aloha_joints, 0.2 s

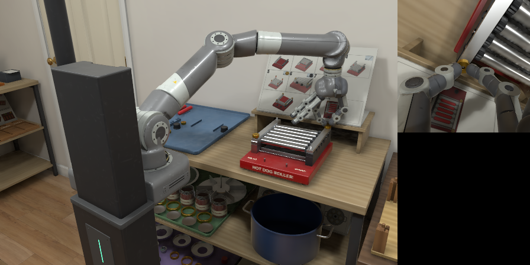R joints 0 60 -68 65 25 101 151, 655 -352 133, 6 0 -100, -50 87 -3, 6, tips 0 -15 176, 30 125 157, 0 14 178, -30 125 157. Torso joints 696. Base. Camera -592 -725 620, 72 58 -39, 61 -79 -5
[0.007, 1.039, -1.183, 1.128, 0.433, 1.764, 2.639, 0.04, 0.000, -0.015, 0.176, 0.030, 0.125, 0.157, 0.000, 0.014, 0.178, -0.030, 0.125, 0.157, 0.696, 0.000, 0.000, 0.000]

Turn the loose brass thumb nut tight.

[0.005, 1.041, -1.191, 1.121, 0.436, 1.776, 2.685, 0.05, 0.000, -0.015, 0.176, 0.030, 0.124, 0.158, 0.000, 0.014, 0.179, -0.030, 0.124, 0.157, 0.696, 0.000, 0.000, 0.000]
